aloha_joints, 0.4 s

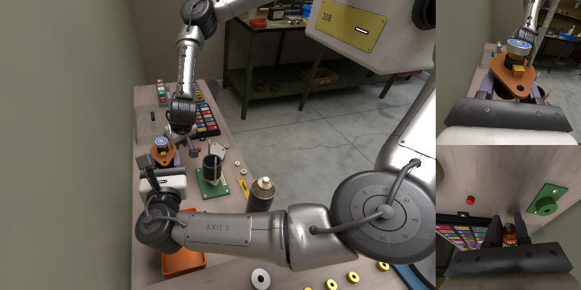R joints 71 15 -115 79 62 -72 -36, 513 -100 69, 13 -28 -95, 91 41 0, 24. L joints 52 30 -76 59 -17 69 -114, 561 104 212, -12 -99 0, -99 12 0, 43. Torso joints 523. Base. Camera 542 468 591, -21 -69 -69, -96 27 3
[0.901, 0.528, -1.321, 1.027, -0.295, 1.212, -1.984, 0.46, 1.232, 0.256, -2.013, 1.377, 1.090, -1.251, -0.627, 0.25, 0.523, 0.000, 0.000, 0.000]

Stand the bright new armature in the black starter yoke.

[0.901, 0.527, -1.321, 1.026, -0.294, 1.213, -1.984, 0.36, 1.260, 0.335, -1.945, 1.545, 1.033, -1.238, -0.421, 0.00, 0.523, 0.000, 0.000, 0.000]
